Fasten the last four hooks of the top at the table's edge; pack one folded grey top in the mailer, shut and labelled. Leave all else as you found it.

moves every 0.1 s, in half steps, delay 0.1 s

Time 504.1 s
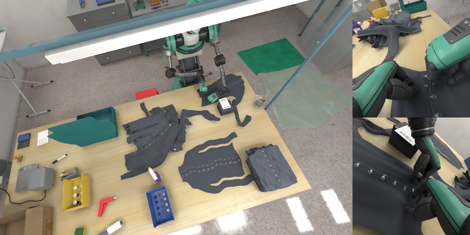C564 R545860491503600504525504403005t515534624i515563626m506544575r490540566l479539560e461836542 L554860472477592532584502554000t516459624i517450625m506455562r490457556l478458551e585810549

R498514507t500505500i500499500
R498514507t500505500
Rt500506500i500499500
Rt500506500
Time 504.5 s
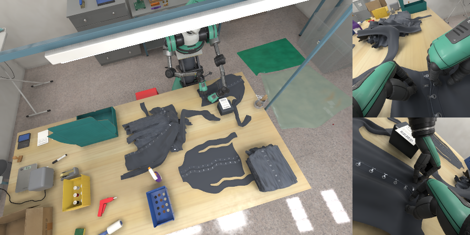C564 R545860492503600505525504403001t515538625i515565626m506544575r490540566l479539560e461836542 L553860472477592532584502554000t516459624i517450625m506455562r490457556l478458551e585810549

Rt500508499
hold
Rt500506498i501493499
Rt501511495i502485496m500500497r500500498l500500498
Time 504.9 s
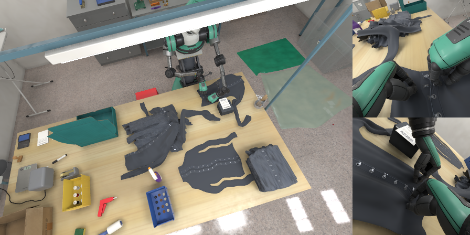C564 R545860492503600505525504403000t515544625i515565626m506544575r490540566l479539560e461836542 L553860472477592532584502554000t516459624i517450625m506455562r490457556l478458551e585810549

Rt502518491i504478492r500500497
Rt502519491i504478491m500500497l501500497
Rm500500497r500500497
Rt502518492m500500497r500500497l501501498
R500512500502500501500m500500497r500500497l501500498
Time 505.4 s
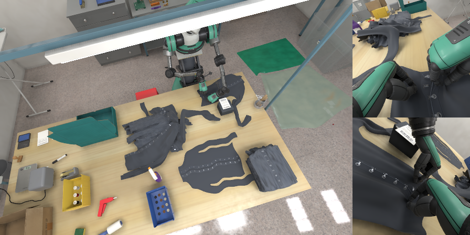C564 R545860492503600505525504403000t515546623i515562625m506544571r490540563l479539557e461836542 L553860472477592532584502554000t517459624i517450625m506455562r490457556l478458551e585810549

R501512496m500500497r500500497l500500498
R502510491500500500500m500500497l500500498
R502508489m500500497r500501497l500500498
R503506487498500500500m500500497l500501498
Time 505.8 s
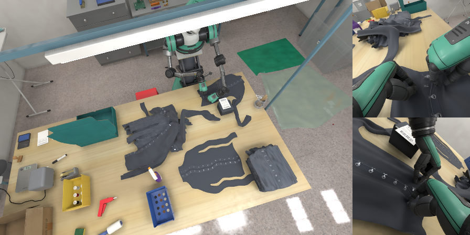C564 R545860491503600504525503403000t515546623i515561625m507544567r490540560l479540554e461836542 L553860472477592532584502554000t516458624i517450625m506455562r490457556l478458551e585810549

R503504487496500501500m500500497l500501498
R503502489496500499500r500501498
R502500489496500499500m500501498l500501499
R503498489496500499500r499501499l500501499
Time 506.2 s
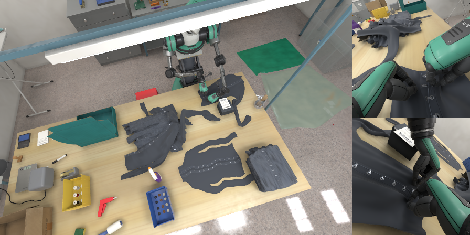C564 R546860489503600502525501403000t515546623i516561625m507544564r490541558l479541552e462835542 L553860472477592532584502554000t517459624i517450625m506455562r490457556l478458551e585810549

R503496489r499502499
hold
hold
hold
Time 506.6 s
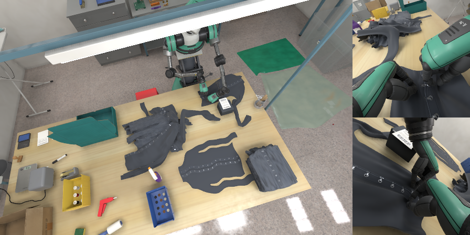C564 R546860487504600500525499403000t515546623i516562625m507545562r490542556l478542551e462835541 L554860472477592532584502554000t517459624i517450625m506455562r490457556l478458551e585810549

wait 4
R501498498498500499500
R501496496496500499500
R502496493494500499500
R502496491494502499500
R503498489496502499500
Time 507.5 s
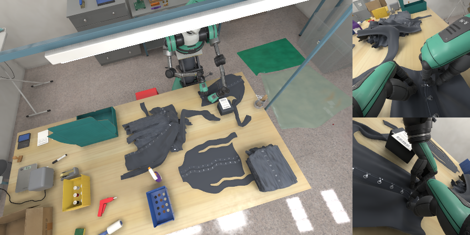C564 R547859487504600497525496403000t515546623i516562625m507545562r490543556l478542551e462835541 L554860472477592532584502554000t517459624i517450625m506455562r490457556l478458551e585810549

R502500489496500499500
hold
hold
hold
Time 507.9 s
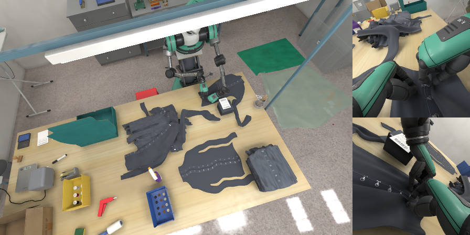C564 R547858485505600494525493403000t515546623i516562625m507545562r490543556l478542551e462835541 L554860472477592532584502554000t517459624i517450625m506455562r490457556l478458551e585810549

R503500495498500499500
R504500493493500498500
R504500491491500496500
R502500493491500496500
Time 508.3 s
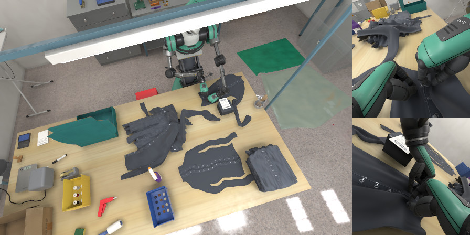C564 R548858484506599491525490404000t515546623i516562625m507545562r490543556l478542551e461835541 L554860472477592532584502554000t517459624i517450625m506455562r490457556l478458551e585810549

R502500491491502496500
R502500491491502498500
R501500494494500499500
hold
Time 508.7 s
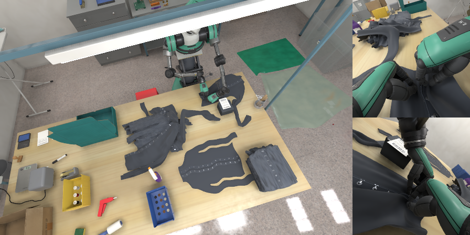C564 R548858483508599485524483404000t515546623i516561625m507545562r490543556l478542551e461836542 L554860472477592532584502554000t517459624i517450625m506455562r490457556l478458551e585810549

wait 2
L498506500
L498500500
L500496498498500499500
L499492496495500497500
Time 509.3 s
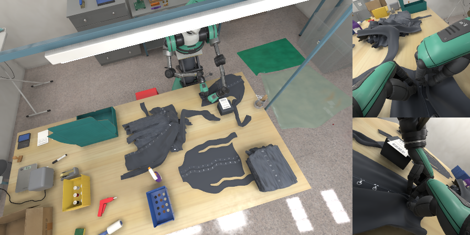C564 R548858482508598484524483405000t515546623i516561625m507545562r490543556l478542551e460836542 L553860472477592532584502554000t516459624i517450625m506455562r490457556l478458551e585810549

L499488494495500495500
L499486494493500496500
R500500500
L501498498
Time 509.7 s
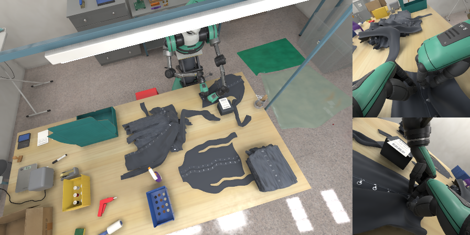C564 R548858482508598484524483405000t515546623i516562625m507545562r490543556l478542551e460836542 L553859471480593530584501554000t516459624i517450625m506455562r490457556l478458551e586811550

hold
hold
Li504521490
Lt501482492i503517492m500499499r500499499l500499499
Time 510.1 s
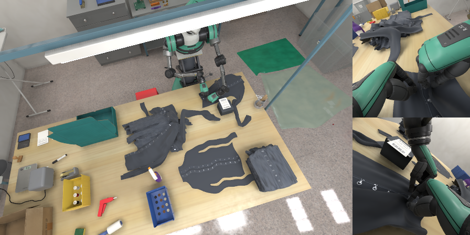C564 R548858482508598484524483405000t515546623i516562625m507545562r490543556l478542551e460836542 L554858470480594528584502554000t516459624i517450625m506455562r490457556l478458551e586811550

Lt500491497i502508497m500499498r500499498l500499498
Lt500497498i501503499m500500499r500499499l500500499
Lt499498499i500503499m500501503r500501502l501501502
Lm500502505r500501504l501502503
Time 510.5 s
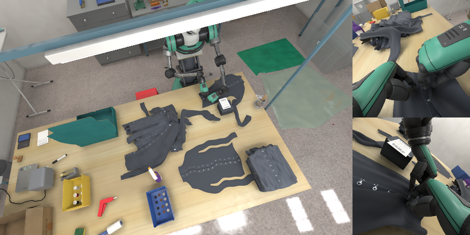C564 R548858482508598484524483405000t515546623i516562625m507545562r490543556l478542551e460836542 L554858470480594528584502554000t516459624i518448626m506454561r490457554l478457550e586811550

L500502500m500501505r500501504l501502503
L500508500t500497498r500501503l501501503
L500516500i501503499m500500502
L502520500l500500501
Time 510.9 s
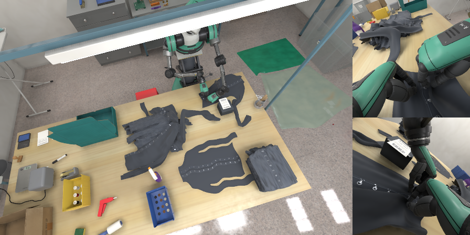C564 R548858482508598484524483405000t515546623i516562625m507545562r490543556l478542551e460836542 L553859470480594528584502554000t515460624i517448626m506456566r490458559l479460553e586811550

L502518500r500500501
Lt500491497i501510496m500500501l500500501
L500510502t501484494i503518492m500500499r499500500l501500500
Lt501480492i503522489m500500498r499499498l500499498
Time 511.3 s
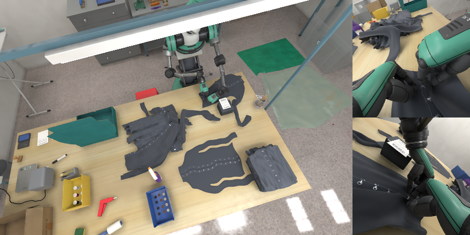C564 R548858482508598484524483405000t515546623i516562625m507545562r490543556l478542551e460835542 L554861470480594527584502554000t516459623i518450625m506456568r490458560l478460555e585810549

Lm500500497
Lt502480492m500500497r500499497
Lt502480492m500499498l500499498
Lm500499498r500499498
L501510504t502479492i504523489
